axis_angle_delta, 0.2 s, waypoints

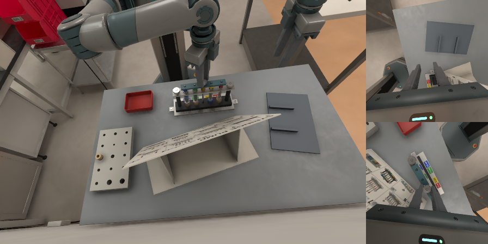R 598 -4 173, 0 0 -100, -62 79 0, 26. L 646 262 213, 0 0 -100, 97 -25 0, 42. Camera 992 -161 659, -47 6 -88, 32 94 -10

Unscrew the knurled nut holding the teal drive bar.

right position: 0.0 0.0 0.0; rotation: -0.86 -0.27 -0.43 0.1; gripper: 4.1
left position: 0.0 0.0 0.0
